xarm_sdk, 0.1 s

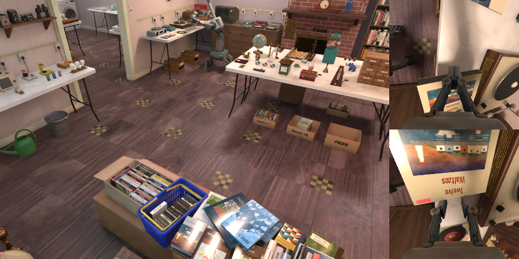R 539 -52 527, 28 -1 -96, 96 -3 28, 32. L 544 107 525, 35 1 -94, 94 -2 34, 0. Base. Camera -1370 4991 1637, 29 -78 -56, -93 -36 0
right.set_servo_cartesian([539.2, -51.8, 527.2, 163.8, 0.2, 87.9])
right.set_gripper_position(282)
left.set_servo_cartesian([543.8, 106.7, 525.3, 159.8, -0.9, 89.1])
left.set_gripper_position(0)
base.move(0.0, 0.0, 0.0)

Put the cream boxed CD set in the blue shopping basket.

right.set_servo_cartesian([538.0, -45.5, 528.2, 163.6, -0.5, 88.5])
left.set_servo_cartesian([543.0, 102.8, 525.8, 159.7, -0.1, 88.8])
base.move(-11.4, 38.1, -0.7)
